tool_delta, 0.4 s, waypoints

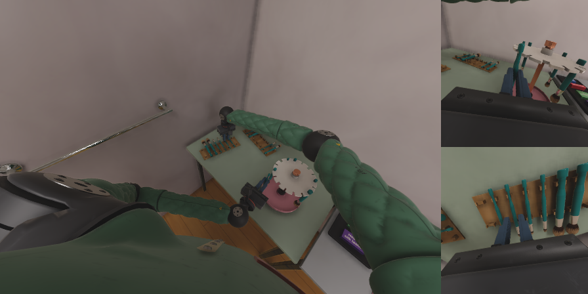R 37 744 697, 1 100 0, -89 1 -46, 18. L 212 635 319, 68 0 73, 73 0 -68, 8. Base. Camera 1565, 0 77 64, 100 0 0

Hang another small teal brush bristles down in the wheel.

R501498500 L498501501500500500497 B500500500
